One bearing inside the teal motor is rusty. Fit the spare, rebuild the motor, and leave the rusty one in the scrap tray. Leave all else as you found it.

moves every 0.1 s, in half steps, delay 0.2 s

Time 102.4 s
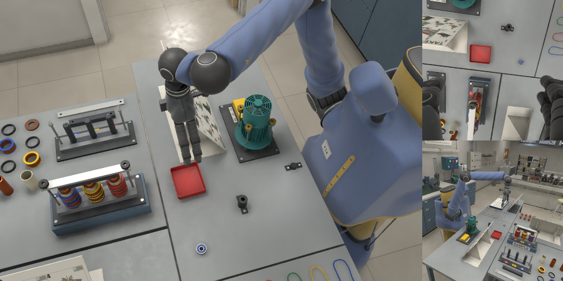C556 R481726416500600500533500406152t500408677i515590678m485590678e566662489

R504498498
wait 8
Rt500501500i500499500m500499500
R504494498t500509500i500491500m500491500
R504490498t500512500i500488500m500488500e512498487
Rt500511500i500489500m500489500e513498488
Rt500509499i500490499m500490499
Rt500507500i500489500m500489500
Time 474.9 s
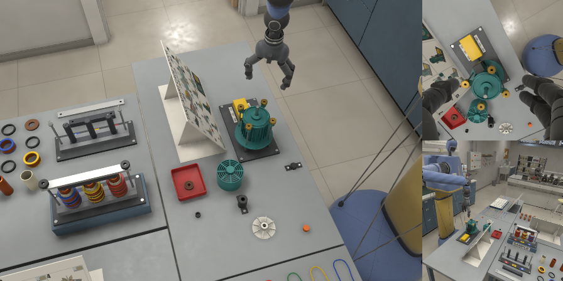C556 R551761498501600500599499484098t500435677i515556678m485555678e590651594

R503520497500420500500t500509500i500488500m500488500e497506499
R503520497498420501500t500509500i500488500m500488500e499504498
R504520498498420501500t500510500i500488500m500488500e503506503
R504520498499420503500t500512500i500488500m500488500e504508505
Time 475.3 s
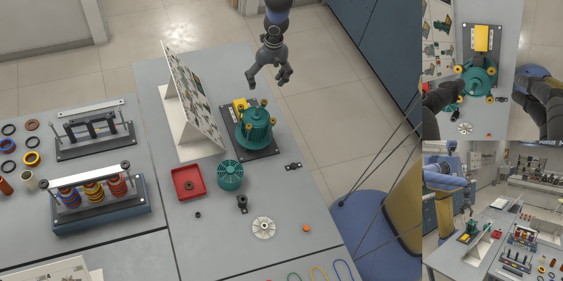C556 R551765497501600501591498541073t500445677i515541678m485540678e588651593

R504518498499422503500t500512500i500487500m500488500e500510500
R504518498500420500500t500512500i500487500m500488500e498508501
R504522498500420500500t500512500i500488500m500489500e497508499
R504526498498420501500t500513500i500494500m500494500e504512505
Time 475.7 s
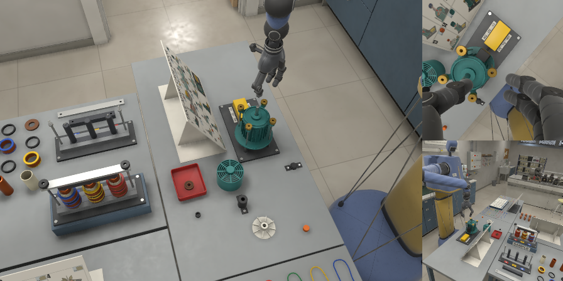C556 R551770498501600501554499584045t500459677i515527678m485526678e587652592

R503522497498420501500t500513500i500495500m500495500e501510502
R504524498498420501500t500513500e500510500
R502526499498420501500t500502499i500497499m500497499
R503532501498420501500t500504498i500495498m500495498
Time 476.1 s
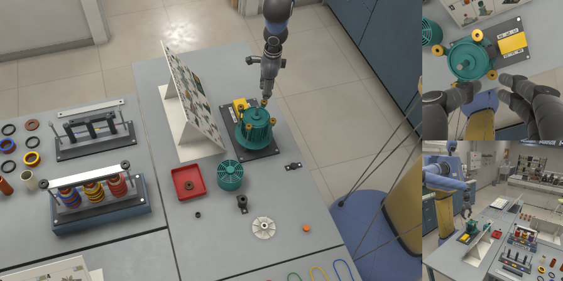C556 R552776497500600501498499600021t500474677i515518678m485518678e586654591

R504530498498420501500t500502499i500499499m500499499
R503526497500422500500t500508498i500497499m500497499
R504520498500426500500t500510497i500495498m500495498e496502495
R504516498500434500500t500511497i500493498m500493498
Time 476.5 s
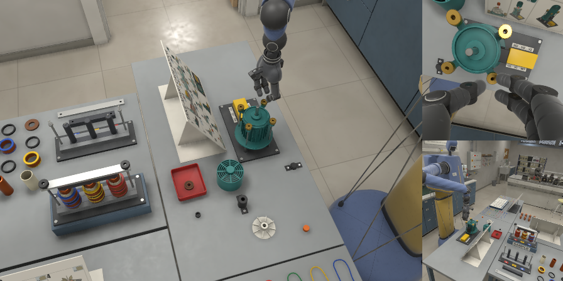C556 R551782498500600500444500583013t500479676i515515677m485515677e585656591

R504514498498450501500t500507498
R502510499498468501500t500494503i500506502m500506502
Rt500492504m500508503
Ri500509503
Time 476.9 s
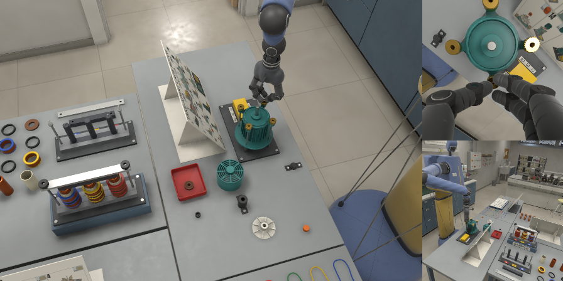C556 R552787497500600500414500552000t500490673i515508675m485508675e585657590

Ri500509503
Ri500509503
Rt500505500i500501503m500495500
R502500499i500497501
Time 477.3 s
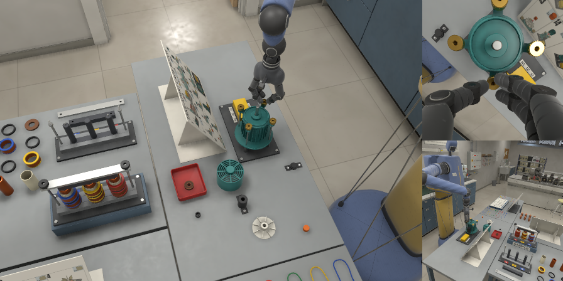C556 R552787498500600500413500549010t500482677i515513676m485516678e585657590

Rt500505500i500494500m500495500
R502496499501504502500t500499500i500493499m500495500
R501498497503512501500i500494500m500495500
R501498497502526499500t500503499i500499499m500499499
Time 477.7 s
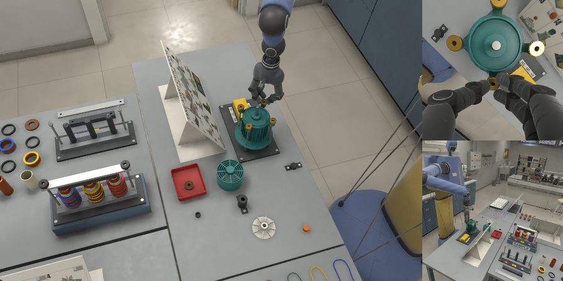C556 R551787498500600500413500549004t500485677i515513679m485512678e585657590

R502498499500546500500t500507498i500497499m500498499
R504498498500574500500t500511496i500496497m500496497e504506505
R504498498501592502500t500512495i500494497m500493497
R504500498501600502500i500493497
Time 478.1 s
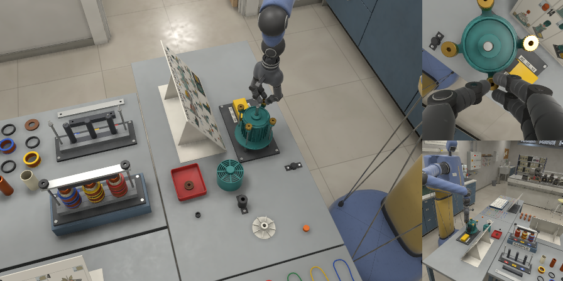C556 R551787498500600500428500569000t500487676i515510678m485510678e585658590

R502500499501600502500e507510506
R502500499500602500500
R502498499500600500500
R502500499502600499500e502506506
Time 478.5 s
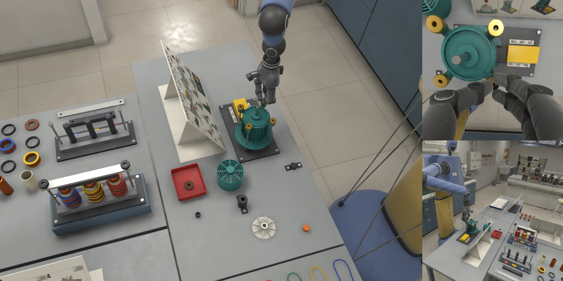C556 R551787497500600500491500600000t500489675i515510678m485510678e586659591

R502500499502598499500
R502500499503600501500
R502500499501600502500
R502500499501602502500
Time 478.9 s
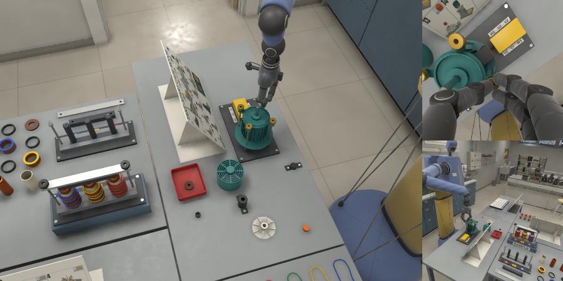C556 R551787497500600500559500581000t500489675i515510678m485510678e586661591

R502500499500600500500
R502500499502598499500
R502500499502598499500
R502500499502598499500
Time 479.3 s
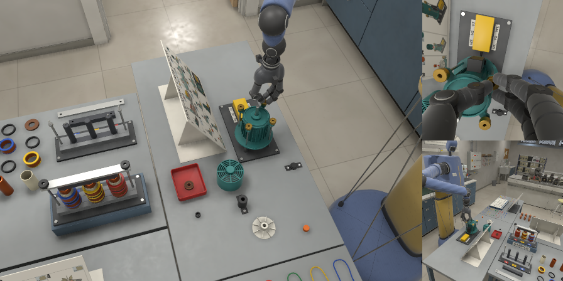C556 R551787497500600499598500520000t500489675i515510678m485510678e587664592

R503500501500600500500
R504500500501602502500
R504500500501600502500e497486499
R502500499502600499500
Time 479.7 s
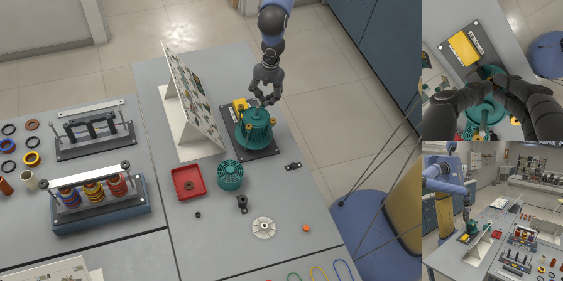C556 R551787497500600499587500451000t500490675i515510678m485510678e587667593

R502500499502600499500
R502498499500598500500e504508505
R504500500500600500500
R504500498500600500500
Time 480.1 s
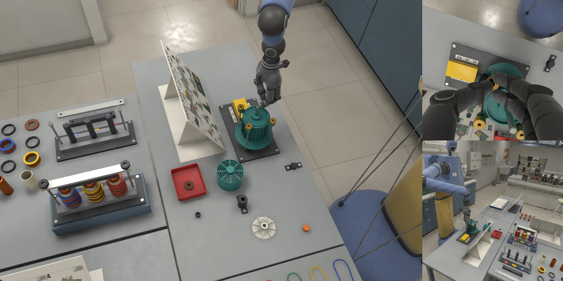C556 R551787497500600500532500405000t500490675i515510678m485510678e587665592

R502500499502598499500e501504502
R502500499502598499500
R502500499501600502500
R502498499501600502500e507510508
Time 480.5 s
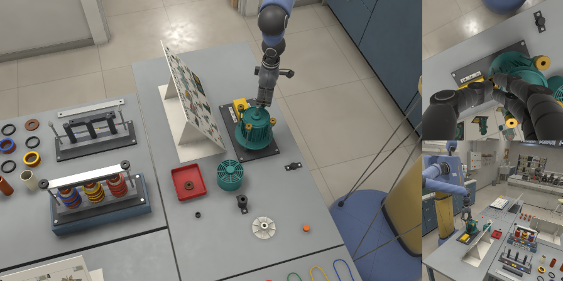C556 R551787497500600500462500407000t500490675i515510678m485510678e587666592

R502498499500600500500
R502500499500600500500e503506503
R502500499500600500500
R502498499500588500500
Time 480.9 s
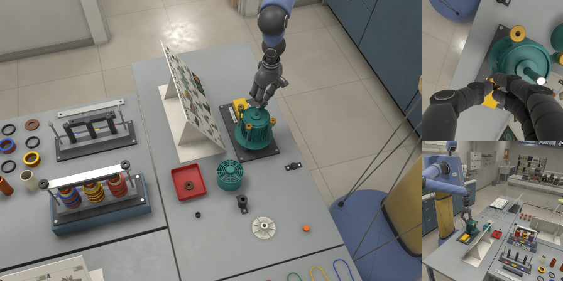C556 R551787497500600500410500456000t500489675i515510678m485510678e587668593

R502498499500552500500
hold
hold
R504498498501496502500
